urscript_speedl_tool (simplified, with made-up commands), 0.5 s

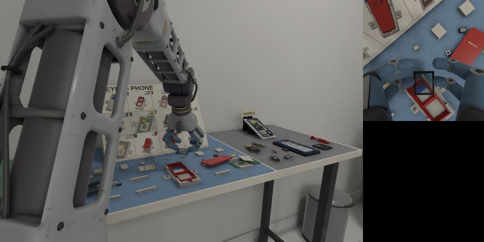R 10 259 710, 7 92 38, 97 3 -24, 29, tips 18 -22 130, 18 22 131, -18 24 132, -18 -24 132. Base. Camera 323, 0 23 97, 100 0 0

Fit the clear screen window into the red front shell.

speedl(in_tool([-0.079, -0.040, -0.013, 0.35, 0.31, -1.05]), a=5)
rq_move(196)
set_thumb([0.000, 0.000, 0.000])
set_index([0.000, 0.000, 0.000])
set_middle([0.000, -0.004, -0.002])
set_ring([0.000, 0.004, -0.003])
set_base([0.000, 0.000, 0.000])
